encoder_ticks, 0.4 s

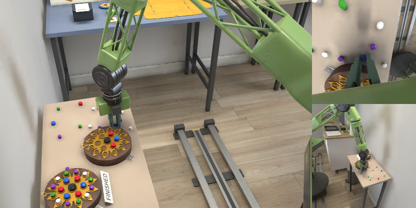R joints 9 52 108 0 20 37, 821 -123 3, 0 0 -100, -72 -69 0, 15. Torso joints 696. Camera 370 680 839, 27 -73 -63, -94 -34 0
2152,2642,3279,2046,2271,2470,15,696

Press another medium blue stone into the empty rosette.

2152,2639,3280,2046,2274,2473,0,696
